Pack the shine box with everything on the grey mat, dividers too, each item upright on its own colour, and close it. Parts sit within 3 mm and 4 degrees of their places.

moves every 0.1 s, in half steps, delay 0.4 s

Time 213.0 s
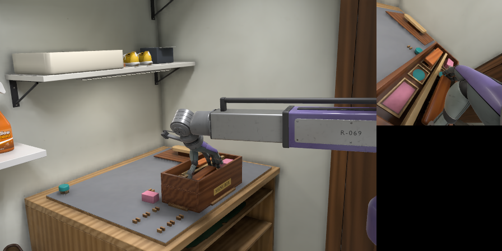C513 R509608531497600497558504581093t515478616i521616612m504617616r487617612l472612591e521556498

R496498488
R498498492
R500498496
R502498500
R504494504
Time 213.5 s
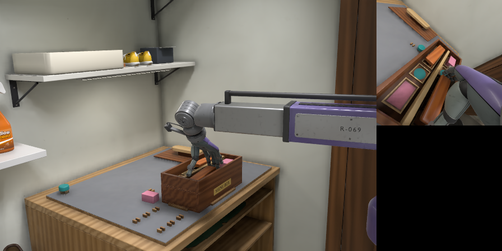C513 R508607530492599490557513581093t515479616i521616612m504617616r487617612l472612590e522553499

R506490506
hold
hold
hold
R502486500
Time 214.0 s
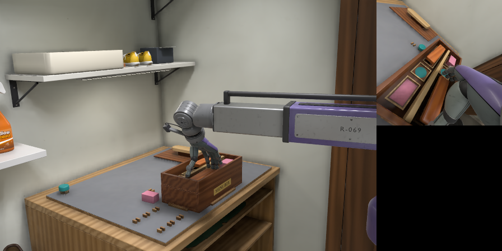C513 R508606530492599490557513581093t515479616i521616612m504617616r487617612l472612590e522552499

R502472500
R504462500
R504462500
R502474500
R502488500
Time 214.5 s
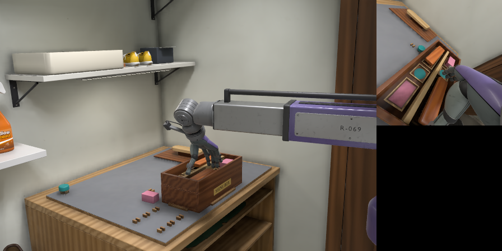C513 R508603530492599490557513581093t515479616i521616612m504617616r487617612l472612590e522550499

hold
hold
Ri500499501m500499501
Rt500502502i498496503m500484504r500493503l500499501
Rt502506504i496492505m500456501r500470506l500484510
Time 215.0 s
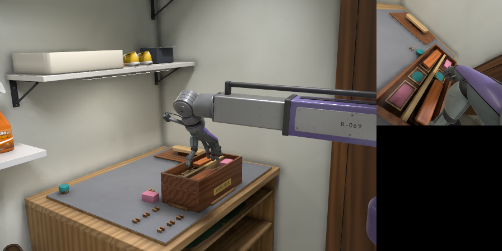C513 R508598530492599490557513581093t515479616i521616612m504617616r487617612l472612590e522546499

Rt500510505i495490505m501431482r502432492l504450511
Rt499510504i496491504m502440473r503428473l508429491
Rt501506503m502463472r503448466l510439473
Ri499498501l507467469
Rt500501501m501495492
Rm500497496r501497492l502498494
R502496510498498500500t499504500i500497501r501498493l501499497
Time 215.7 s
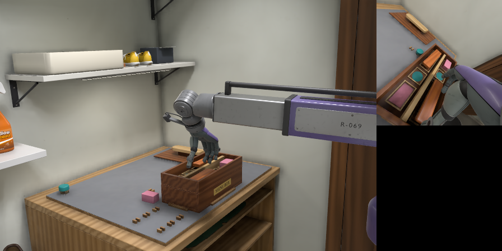C513 R508598530492599490557513581072t514488621i516605618m505546600r489545601l477552597e522546499

R501492526498496498500t500508500i500494502
R498490550500490496500t500510500i500491503r500499497
R495490576502482492500t500510499i500492502
R494490598502474490500t500510500i500492502
R493490610502468488500t500511500i500491502
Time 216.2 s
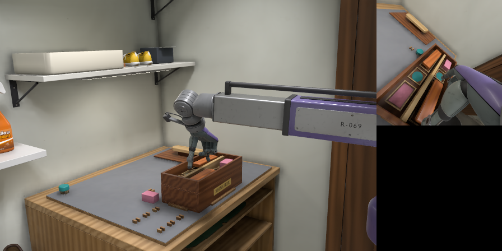C513 R508598531492599489557513581062t515492622i515602619m506536587r491532580l482533571e522545501

R493494616503466486500t500510500i500492501
R493498616503464484500t500508500i500491501
R491504616505464486500t500505500i499495501
R493508616505464488500t500501500i500495500
R494526604506466490500t500497500i500492500m500500498r500500498l500500499
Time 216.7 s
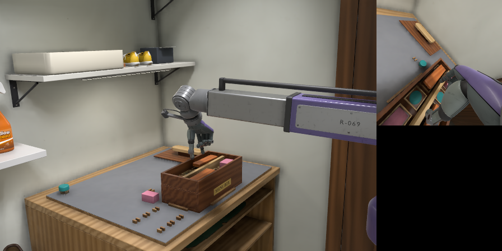C513 R507596553503599489540509591040t515508622i516589622m506536587r491531579l482532570e518544521

R496550588508470490500t500494500i500499500m500501500r500500499l500500501
R498566560506478494500t500499500i500501500l500500501
R501568530t500502500i500502500m500500501
R502552506502496500500t500506499i500495500m500499499r500500499l501500500
R502524498t500502500i499500500m500499500r500500499l500500501
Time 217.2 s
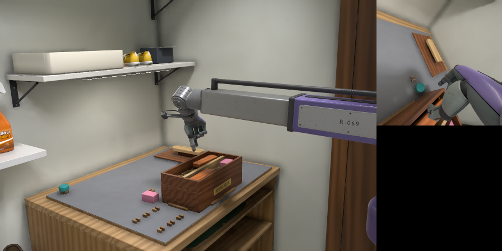C513 R505600582518598495512503599030t515512622i516578623m506536586r491531578l482532570e516551542

R502506498t500502500r500500499
Rr500499500
Ri500501500m500501500r500499500
Rr499500500
Rr500500499
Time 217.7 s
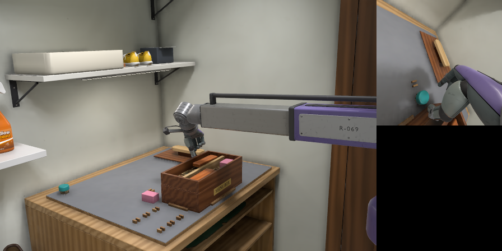C513 R505612588521598499504501600028t515514622i515578623m506536586r491531578l482532570e516561544

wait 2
R502516500
R502538500
R502550500
R502552498
R504542498
R504530500
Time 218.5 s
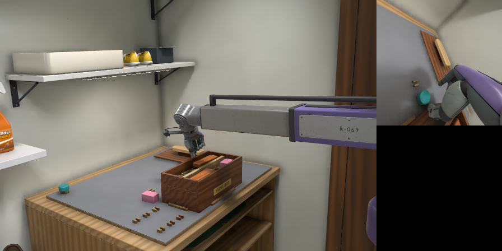C513 R504616588521598499504500600029t515515622i515580623m506537586r491531578l481532571e516564545

R502514500
hold
hold
hold
Rt500501500
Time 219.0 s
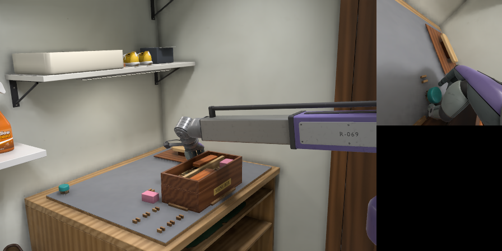C513 R505626588521598499504500600029t515515622i515580623m506537586r491531578l481532571e516573544

Rt500504500i500496500
Rt500508500i500493500
Rt500510500i500490500
Rt500508500
Rt500506500i500493500
Rt500499499
Rt500503498i501491499m500499499r500500498l501500499
Rt501509497i502487498m500498496r500499496l502499496
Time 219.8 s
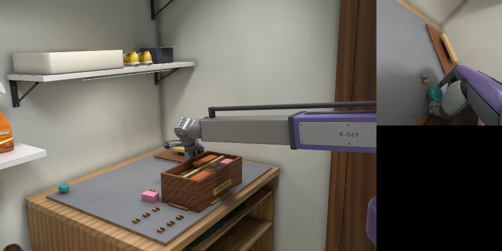C513 R504626588521598499504500600016t515523622i515572623m506537587r491531578l481532571e516573544

Rt501513497i501488498
R504494500t501515497i501488498m500498496r500499496l502500496
R504482500m500498496r500499496l502500496
R502464500m500498496r500499496l502500496
R502440500t502512497i502487498m500499496r500499496l501499496
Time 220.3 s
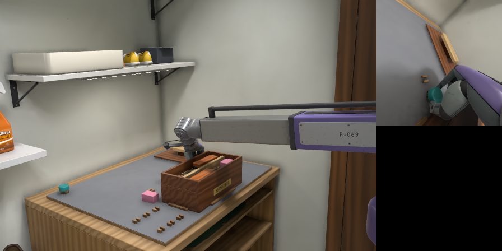C513 R504626588521598499504500600015t515522622i515568623m506535584r492531575l482531568e516573544

R502418500m501499496r500499496l501499496
R502402500m501499496r500499496l500500496
R504396498500502500500t501512497m500499496r500499496
R511398482m500499496r500499496
R520408463500504500500m500499496r500500496l500501498
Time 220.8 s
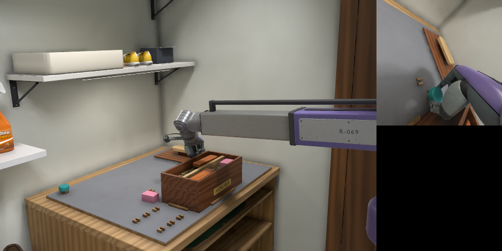C513 R504615588521598499504500600013t515523622i515568623m506533578r492529571l484530561e516563544

R535434438
R545462420500504500500m500500497r500500497
R550486408500504500500
R550502406500506500500
R552514406
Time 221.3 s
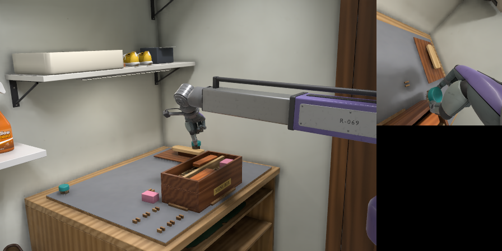C513 R508592581521598499506500600012t515522622i515568623m507532573r492528566l483531557e519543538

R548520410500504498500
R543522424498504498500
R534520441
R521510467
R509502488
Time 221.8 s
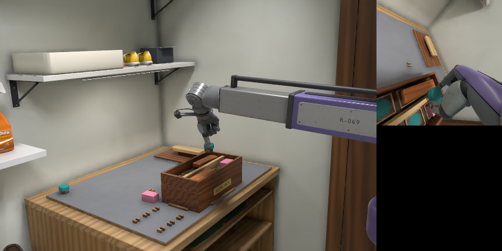C513 R520593557520598499510499600013t515522622i515568623m507532571r492528565l483531557e532544516

hold
hold
hold
R502498500
hold
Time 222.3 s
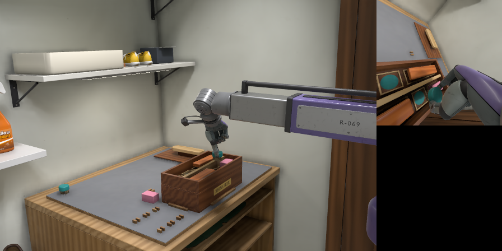C513 R524596549521598497511500599013t515522622i515568623m507532571r492528565l483531557e536547509

hold
R502514502
R502532502
R502540502
R504540502
R504532500
R502526500
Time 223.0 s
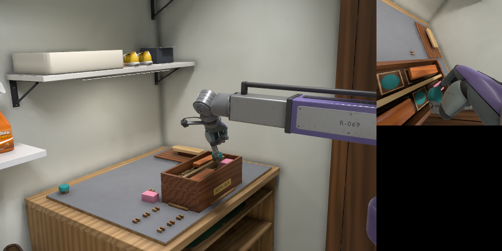C513 R524599549521598497511500599013t515522622i515568623m507532571r492528565l483531557e535549509

R502520500
R502516500
hold
R502502500
hold
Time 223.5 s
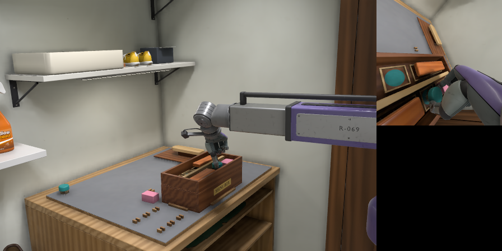C513 R524607550521598497511500599013t515522622i515568623m507532571r492528565l483531557e535556509

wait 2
Rt500506498i501494499
Rt500501500i500501500r500500501
Rt500499500r500500501
Rr500500499
Rt500499500i500501500r500500499
Rt500499500
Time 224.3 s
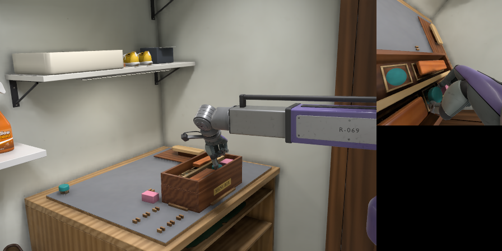C513 R524609550521598497511500599014t515522622i515569623m507532571r492528565l483531557e535558509

Rt500495500i500505500m500500501r500500501l500500501
Rt500494500i500508500m500500506r499501505l499501504
Rt500496500i500506500m499502510r499501506l500500505
Rt500500499l500500509
Rt500502500m500501504r500502508l500501507
Rt500502500m500501503l500500506
Rm500501503r500502504l500500505
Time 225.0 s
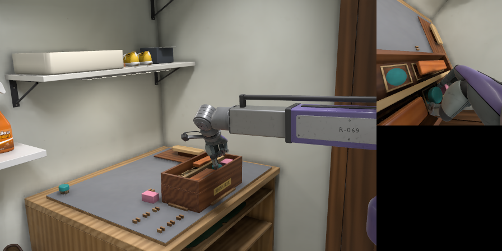C513 R524609550521598497511500599023t515516622i515576623m507532574r492529568l482532559e535558509

Rt500501500m500501503r500501502l500500504
Rm500501503
R504496500m500501503l500501502
R502480500m500501503
R498462498500496500500m500501503
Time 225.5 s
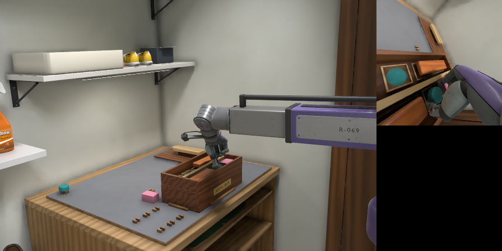C513 R524609550521598497511500599023t515518622i515577623m507534583r492531578l482532569e535558509

R478446493502484498500m500501502
R453442486502472496500
R435450479500464494500
R429460477500462494500
R429470477502462494500
R431476479502462494500
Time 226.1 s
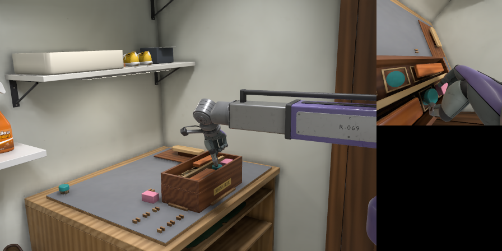C513 R521601549522598499504500600024t515518622i515577623m507536587r492531578l482532570e533550507

R433482479502460496500
R433486479502460496500
R435488477502462496500
R433490477502462496500
R433492479504462496500
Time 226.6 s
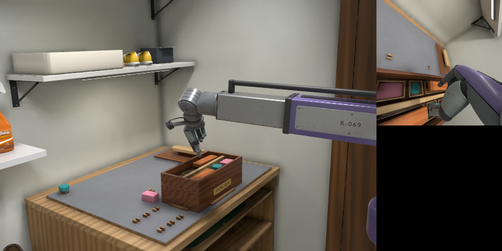C513 R502592543527596508471500596024t515518622i515577623m507536587r492531578l482532570e522544501

R431496477504460496500
R431502475504460498500
R429506477504462498500
R427520475504462498500
R429538477504464498500
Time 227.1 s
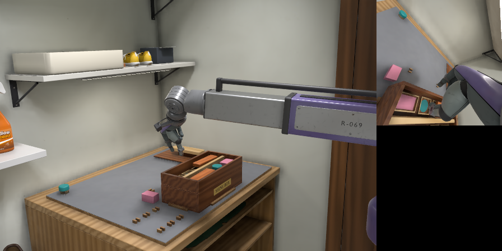C513 R484590538527594520440500580024t515518622i515577623m507536587r492531578l482532570e512543497

R453566484504472500500
R480588493502484500500
R498590498500492500500
R504570500
R504538500500500502500
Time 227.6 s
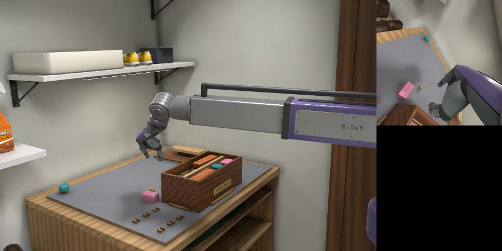C513 R465596533522592532417500556024t515518622i515577623m507536587r492531578l482532570e503551494

hold
hold
hold
hold
R504504500t500496500i500504500
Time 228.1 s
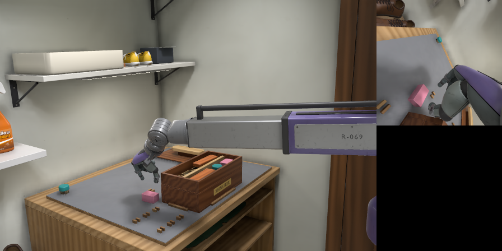C513 R464613532520592534414500552024t515518622i515577623m507536587r492531578l482532570e503564494

R504510500t500493500i500507500
R502514500
R502514500
R502518498
R502522498
R502532500
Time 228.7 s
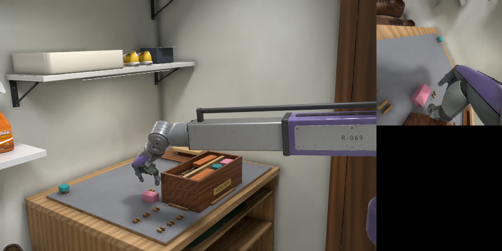C513 R464615532520592534415500552032t515512622i515583623m507536587r492531578l482532570e503566494

R504538500
R504536500
R502526500
R502514500
hold
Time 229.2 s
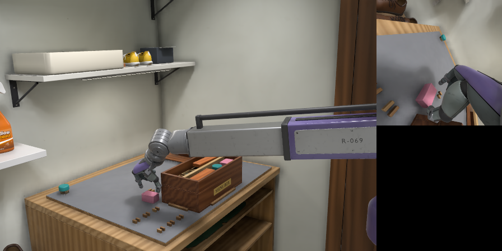C513 R464623532520592533415500552034t515511622i515584623m507536587r492531578l482532570e503572494

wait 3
Rt500501500i500499500
Rt500505500i500495500
Rt500508500i500492500
Rt500510500i500495500
Rt500499500i500499500
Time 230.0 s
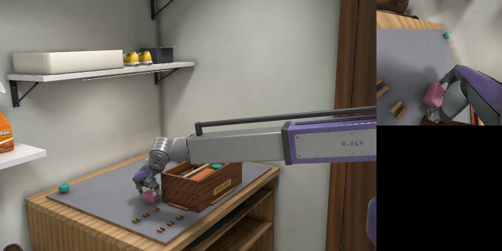C513 R464627532520592534414500552034t515511622i515584623m507536587r492531578l482532570e503575494

Rt500500499i500495500m500500499r500500499
Rt501504499i501489500m500499496r500499496l501499497
Rt501510498i501486499m500498496
R504494500i501489499m500498496r500499496l502499496
R502480500t501515498i501487499m500498496r500499496l502500496
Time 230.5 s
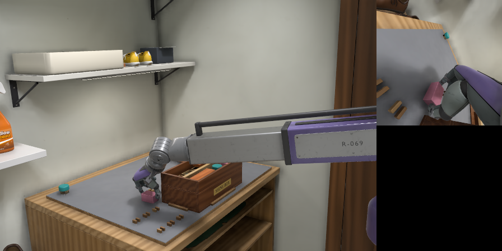C513 R464627532520592534414500552028t515515622i515580623m507536587r492531578l482532570e503575494

R502462500m500498496r500499496l502500496
R502436500m500499496r500499496l501499496
R504414500t500513498m500499496r500499496l500499496
R502396500m500499496r500499496l500499496
R502392500500498500500m500499496r500499496
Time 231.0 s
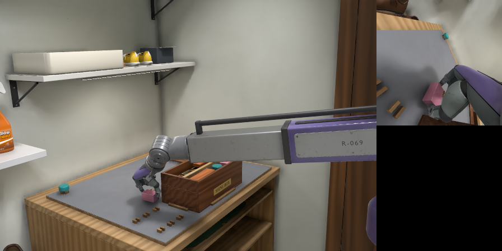C513 R464623532520592533415500552024t516516622i516576623m507533581r492530573l484531564e503572494

R504404500500492500500m500499496r500499496l501500498
R508422500500482500500t501513498m500500496r500500496
R514444499500472500500
R520460501500466500500m500500497r500500497l500501499
R524472501500462500500
